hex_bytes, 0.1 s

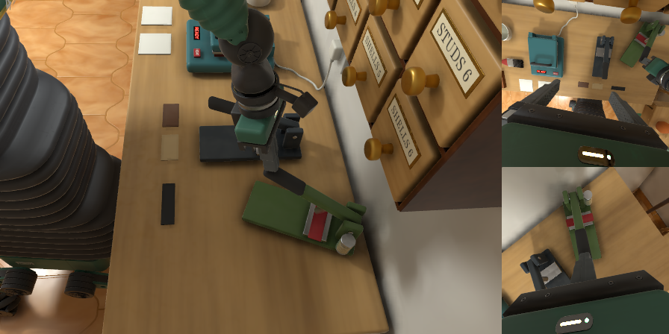R 82 569 384, 24 97 -8, -31 0 -95, 0. L -20 328 643, 0 100 0, -3 0 -100, 110. Camera 742, 7 83 55, 100 -8 0

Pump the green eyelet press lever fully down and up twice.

78E7F88AC800800800FF2800800800800800800000
